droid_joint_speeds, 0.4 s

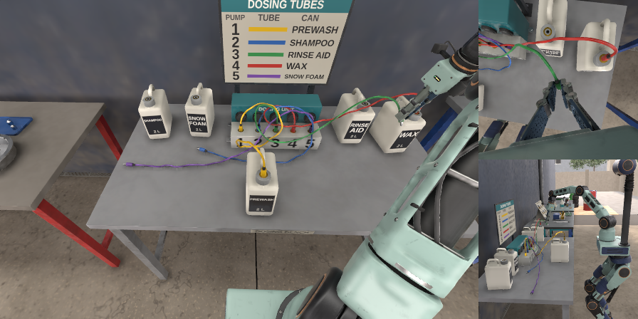R joints 42 43 7 59 9 71 -63, 579 -363 1023, 24 9 -97, 40 -92 1, 14. Torso joints 317. Base. Camera -2 137 1450, 66 2 -75, 3 -100 0

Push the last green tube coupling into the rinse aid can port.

[0.00, -0.33, -0.03, 0.49, 0.26, -0.52, 0.48, 1.00, 0.000, 0.000, 0.000, 0.000]
